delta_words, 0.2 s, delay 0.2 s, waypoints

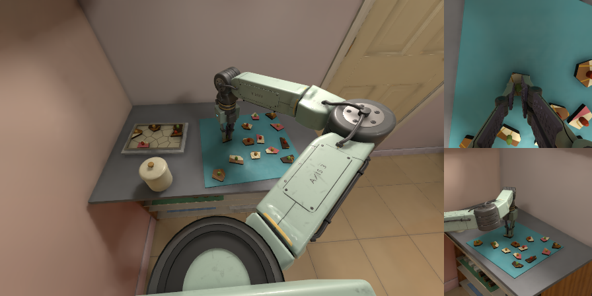R 19 505 495, 0 100 0, 90 0 44, 11. Base. Camera 541, 0 77 64, 100 0 0

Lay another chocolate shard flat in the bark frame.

R left 7 up 26 tipaway 0 close 2 B500500500
